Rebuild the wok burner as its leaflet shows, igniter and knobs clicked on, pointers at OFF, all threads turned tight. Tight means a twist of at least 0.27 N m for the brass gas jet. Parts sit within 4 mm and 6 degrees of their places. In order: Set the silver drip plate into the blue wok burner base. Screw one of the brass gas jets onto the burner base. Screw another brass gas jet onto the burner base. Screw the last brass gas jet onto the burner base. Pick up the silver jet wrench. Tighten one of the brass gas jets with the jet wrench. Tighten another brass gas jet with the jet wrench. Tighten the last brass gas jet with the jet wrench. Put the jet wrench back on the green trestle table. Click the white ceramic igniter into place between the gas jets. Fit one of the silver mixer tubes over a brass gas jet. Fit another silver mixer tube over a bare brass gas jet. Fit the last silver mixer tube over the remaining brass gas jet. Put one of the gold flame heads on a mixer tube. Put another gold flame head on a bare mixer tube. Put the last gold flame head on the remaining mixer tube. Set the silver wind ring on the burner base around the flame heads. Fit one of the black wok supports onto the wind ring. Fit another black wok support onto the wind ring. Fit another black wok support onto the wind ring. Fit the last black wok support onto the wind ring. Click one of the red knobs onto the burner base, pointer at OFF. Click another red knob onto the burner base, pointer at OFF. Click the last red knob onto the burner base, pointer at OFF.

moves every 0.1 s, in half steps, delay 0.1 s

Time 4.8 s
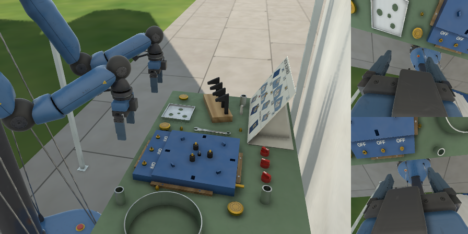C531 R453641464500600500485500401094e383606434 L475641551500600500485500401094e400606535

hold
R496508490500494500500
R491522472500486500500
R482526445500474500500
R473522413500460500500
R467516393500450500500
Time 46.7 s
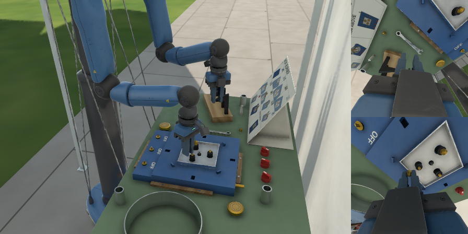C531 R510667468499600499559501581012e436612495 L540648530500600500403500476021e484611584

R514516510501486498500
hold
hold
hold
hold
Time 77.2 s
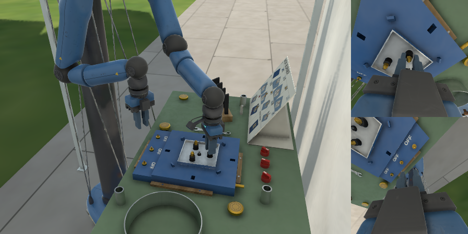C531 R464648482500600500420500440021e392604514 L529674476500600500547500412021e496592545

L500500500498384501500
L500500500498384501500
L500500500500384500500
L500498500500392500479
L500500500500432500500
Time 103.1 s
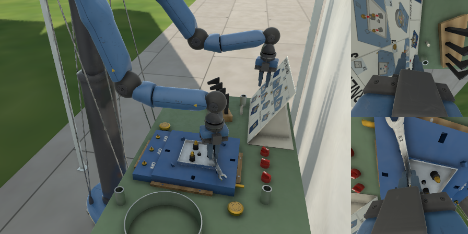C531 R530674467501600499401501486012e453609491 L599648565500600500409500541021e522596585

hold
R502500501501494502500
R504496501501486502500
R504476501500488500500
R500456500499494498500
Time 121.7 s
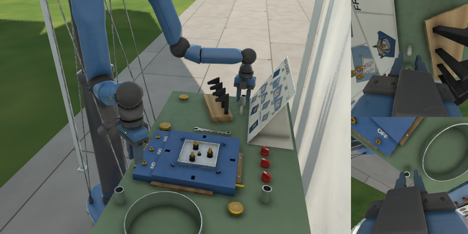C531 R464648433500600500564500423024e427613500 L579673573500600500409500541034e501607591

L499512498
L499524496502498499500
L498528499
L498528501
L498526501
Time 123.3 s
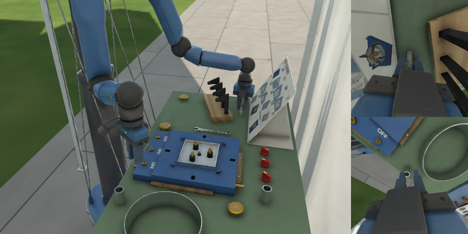C531 R464648433500600500564500423024e427613500 L578683573500600501408500540014e502607590

hold
hold
L499478496
L495454485500504500500
L487448456500510500500
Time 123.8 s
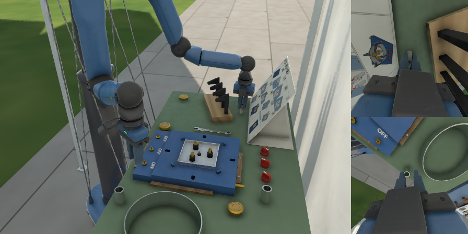C531 R465648433500600500564500423024e427613500 L578678571500600500409500541011e501607590

L476450428500516500500
L465458406500522500500
L455468393499526502500
L445476389499528502500
L440482393498528501500
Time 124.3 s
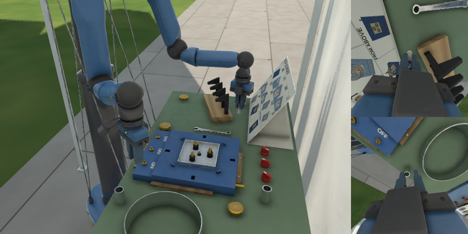C531 R464648433500600500564500423024e427613500 L569668549500600501418500557011e498608585

L434488395498528501500
L429490398498528501500
L425492399498528501500
L425492399498528501500
L423494400500528500500
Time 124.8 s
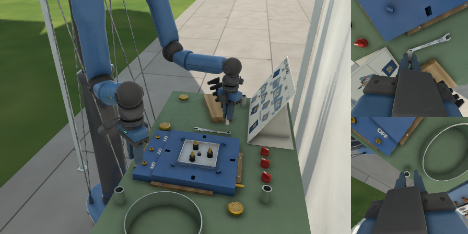C531 R464648433500600500564500423024e427613500 L548665517501600500438500579011e492607575

L422496403500528500500
L422496403499528502500
L424498402499528502500
L428500403498526501500
L435504409498524501500
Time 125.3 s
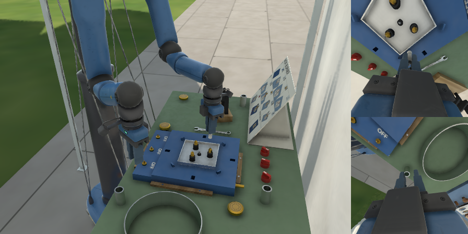C531 R464648433500600500564500423024e427613500 L527664490500600500461500592011e490603561

L451508429498520501500
L466512452500514500500
L485508477
hold
L501500502498500501500
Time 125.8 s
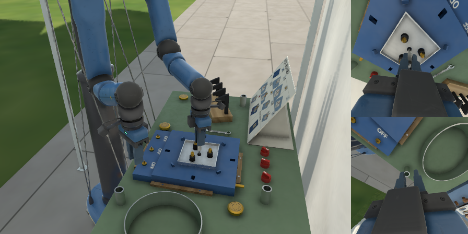C531 R464648433500600500564500423024e427613500 L519666479500600500471500596011e489599552

hold
L500500500
L499504498
L499510498
L499514498
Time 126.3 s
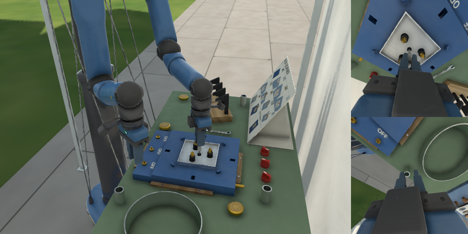C531 R464648433500600500564500423024e427613500 L519668479500600500472500596011e489599552

L500516500
L500514500
L500512500
L500516500
L500518500
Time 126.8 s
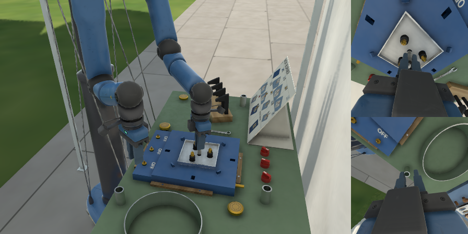C531 R464648433500600500564500423024e427613500 L519671478500600500472500596011e489598551

L501520502
L501518502
L500512500
L500504500
L500500500
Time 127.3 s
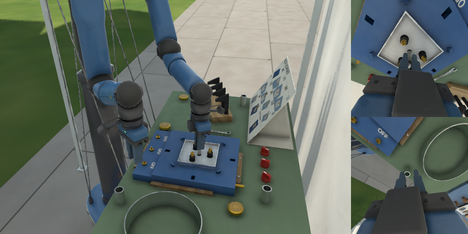C531 R464648433500600500564500423024e427613500 L519671479500600500472500596011e489598551

L500496500
hold
L500494500
hold
hold
L500500500
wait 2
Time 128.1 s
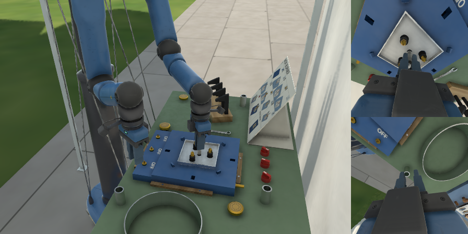C531 R464648433500600500564500423024e427613500 L519671479500600500472500596011e489598552

hold
L500500500500500500514
hold
hold
hold
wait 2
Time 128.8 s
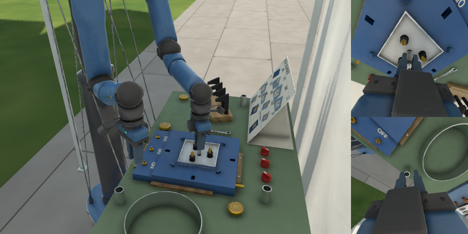C531 R464648433500600500564500423024e427613500 L519671479500600500472500596023e489598552

hold
L499498502
hold
hold
L504476501500498500500
L514454504500494500526
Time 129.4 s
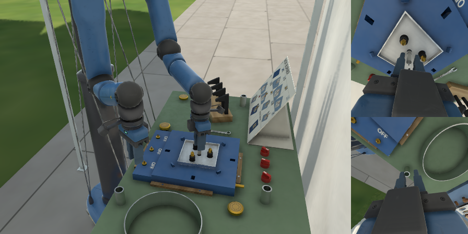C531 R464648433500600500564500423024e427613500 L519670479500600500471500596025e489599552

L537448518500482500500
L561454534500470500500
L580468555500458500500
L590480575501450502500
L588490588501448502500
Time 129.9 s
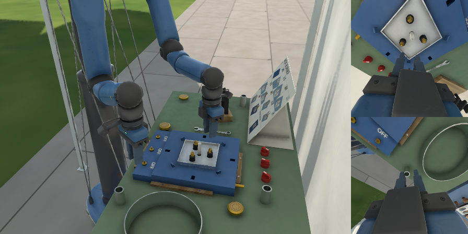C531 R464648433500600500564500423024e427613500 L531659486501600499451501587035e493600557

L581498594500446500500
L573504601502446499500
L567506603502446499500
L564510606502446499500
L561512609502446499500
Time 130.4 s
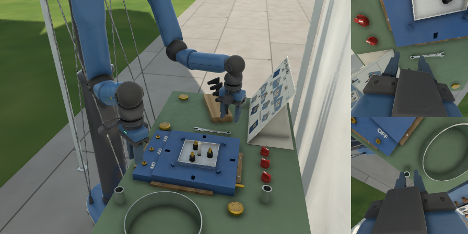C531 R464648433500600500564500423024e427613500 L553658513500600500414500551051e498604570

L557514610500448500500
L553516611500446500500
L549516613502446499500
L547516613501448498500
L544516616501448498500
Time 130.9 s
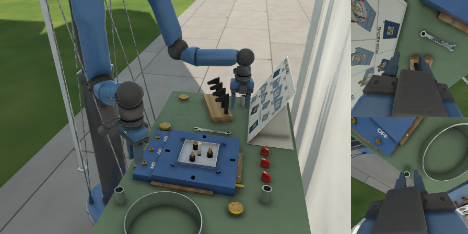C531 R465648433500600500564500423024e427613500 L569662544499600500400499501051e499607582

L542518617502446499500
L538518618502446499500
L536518617500448500500
L531522614500450500500
L526522607502452499500
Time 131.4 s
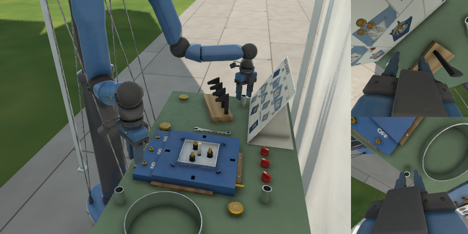C531 R464648433500600500564500423024e427613500 L581668580500600499415499447051e503607593

L517522583502464499500
L512520553502476499500
L506512525502488499500
hold
hold
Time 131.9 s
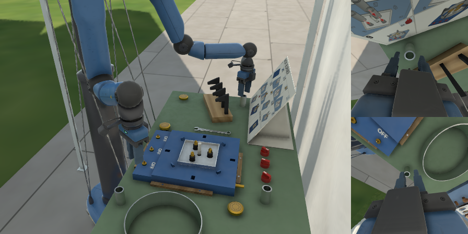C531 R464648433500600500564500423024e427613500 L584673596500600500431500427051e505606597

hold
L499512498
L501524498
L501532498
L499534498
